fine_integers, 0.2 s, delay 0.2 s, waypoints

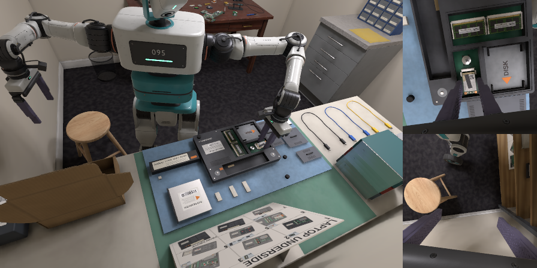R 231 -480 977, 0 0 -100, 100 9 0, 128. L 301 470 916, 0 -2 -100, -93 -38 1, 34. Base. Camera 851 117 1631, -63 8 -77, 0 100 9
23059,-47971,97709,21149,23197,50,12800,30101,46994,91602,25941,-17484,116,3356,0,0,0

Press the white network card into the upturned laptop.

23011,-47986,97700,21153,23199,61,12800,30008,46927,91302,26065,-17478,57,4432,2,-2,1
